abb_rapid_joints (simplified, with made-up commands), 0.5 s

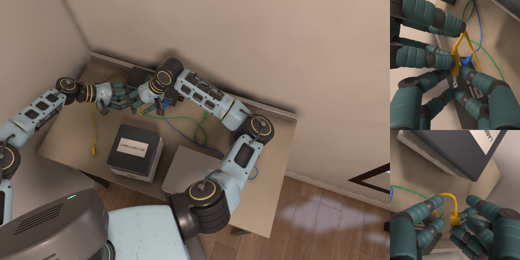R joints 50 54 -49 102 92 -75 -53, 498 -161 183, 10 55 -83, -4 84 55, 30, tips 19 -23 131, 19 23 131, -19 23 131, -19 -23 131. L joints 93 -2 -130 47 9 49 96, 550 -145 171, -10 -83 -55, -15 56 -82, 5, tips 18 10 130, 19 -11 130, -19 -5 130, -19 4 130. Torso joints 731. Base. Camera 9 -182 1084, 35 -13 -93, -36 -93 0
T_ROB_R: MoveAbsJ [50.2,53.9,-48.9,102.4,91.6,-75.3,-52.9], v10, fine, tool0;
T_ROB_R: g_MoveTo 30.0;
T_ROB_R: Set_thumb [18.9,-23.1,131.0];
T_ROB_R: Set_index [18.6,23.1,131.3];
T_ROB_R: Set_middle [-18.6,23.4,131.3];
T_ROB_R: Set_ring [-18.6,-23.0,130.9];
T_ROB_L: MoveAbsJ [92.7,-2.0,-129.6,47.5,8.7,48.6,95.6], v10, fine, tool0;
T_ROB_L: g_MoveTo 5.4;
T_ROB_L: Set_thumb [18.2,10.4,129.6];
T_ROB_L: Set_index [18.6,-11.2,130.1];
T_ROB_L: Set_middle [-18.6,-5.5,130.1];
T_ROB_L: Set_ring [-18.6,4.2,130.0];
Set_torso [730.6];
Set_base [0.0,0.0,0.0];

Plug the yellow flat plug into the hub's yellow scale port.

T_ROB_R: MoveAbsJ [49.0,53.5,-49.6,103.0,90.3,-73.8,-52.0], v30, fine, tool0;
T_ROB_R: g_MoveTo 23.8;
T_ROB_R: Set_thumb [18.9,-18.1,131.0];
T_ROB_R: Set_index [18.6,18.1,131.3];
T_ROB_R: Set_middle [-18.6,18.4,131.3];
T_ROB_R: Set_ring [-18.6,-18.0,130.9];
T_ROB_L: MoveAbsJ [92.7,-2.0,-129.5,47.5,8.7,48.5,95.6], v10, fine, tool0;
T_ROB_L: g_MoveTo 0.0;
T_ROB_L: Set_thumb [18.3,-8.6,119.6];
T_ROB_L: Set_index [18.6,19.8,111.0];
T_ROB_L: Set_middle [-18.6,24.3,109.3];
T_ROB_L: Set_ring [-18.6,-25.0,108.4];
